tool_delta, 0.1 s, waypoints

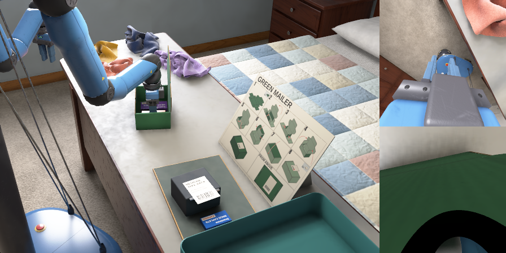R -140 991 1525, 0 100 0, 8 0 -100, 51. L -604 874 1783, 0 100 0, 93 0 -36, 30. Base. Camera 1022, 0 57 82, 100 -1 0

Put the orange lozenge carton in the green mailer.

R500500510500500501513 L501499500500501500501 B500500500
